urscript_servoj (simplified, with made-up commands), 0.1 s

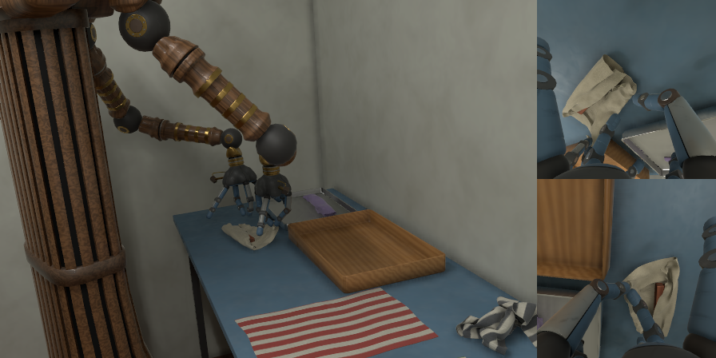R joints 47 44 -106 96 43 -83 -62, 557 -106 68, -1 0 -100, -50 87 1, 0, tips 0 -5 175, 146 0 157, -1 14 178, -146 0 158. L joints 50 45 -105 92 54 -72 -53, 569 84 64, -5 -23 -97, 22 95 -24, 39, tips 0 29 179, 146 0 157, 0 -29 179, -146 0 158. Torso joints 583. Base. Camera -579 -1548 725, 59 76 -26, 77 -63 -8
right: servoj([0.8239, 0.7734, -1.8487, 1.6686, 0.7477, -1.4472, -1.0809])
right: rq_move(255)
right: set_thumb([0.000, -0.005, 0.175])
right: set_index([0.146, 0.000, 0.157])
right: set_middle([-0.001, 0.014, 0.178])
right: set_ring([-0.146, 0.000, 0.158])
left: servoj([0.8735, 0.7864, -1.8387, 1.6084, 0.9502, -1.2507, -0.9234])
left: rq_move(205)
left: set_thumb([0.000, 0.029, 0.179])
left: set_index([0.146, 0.000, 0.157])
left: set_middle([0.000, -0.029, 0.179])
left: set_ring([-0.146, 0.000, 0.158])
set_torso([0.583])
set_base([0.000, 0.000, 0.0000])

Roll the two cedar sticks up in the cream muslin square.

right: set_thumb([0.000, 0.003, 0.171])
right: set_middle([0.000, 0.006, 0.173])
left: servoj([0.8932, 0.7788, -1.8363, 1.6037, 0.9755, -1.2364, -0.9495])
left: rq_move(204)
set_base([0.000, 0.000, -0.0002])
